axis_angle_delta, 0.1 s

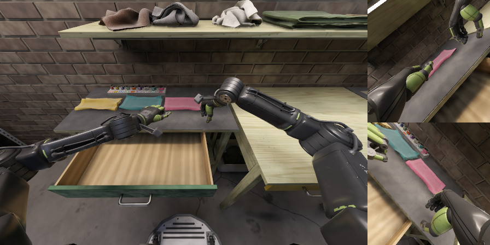R 545 -109 872, -4 0 -100, 96 26 -4, 35, tips 16 23 124, 21 71 125, 4 74 125, -12 75 121, -28 77 109. L 519 120 860, 37 -11 -92, -88 29 -38, 0, tips 64 -95 79, 23 -80 105, 5 -85 111, -13 -78 105, -32 -68 91. Base. Head 0 45. Camera 104 0 1279, 71 0 -71, 0 -100 0

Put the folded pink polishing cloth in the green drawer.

right position: 2.1 0.3 -0.1; rotation: 0.20 -0.98 0.01 2.5; gripper: 4.0; thumb: -0.1 -0.4 0.1; index: 0.0 0.2 0.0; middle: 0.0 0.1 0.0; ring: 0.0 0.0 0.0; little: 0.0 0.0 0.0
left position: 2.7 -0.4 0.2; rotation: 0.26 0.97 0.01 3.7; thumb: 0.0 0.0 0.0; index: 0.0 0.0 0.0; middle: 0.0 0.0 0.0; ring: 0.0 0.0 0.0; little: 0.0 -0.1 0.0
base: 0.0 0.0 0.0
head: -0.1 0.0
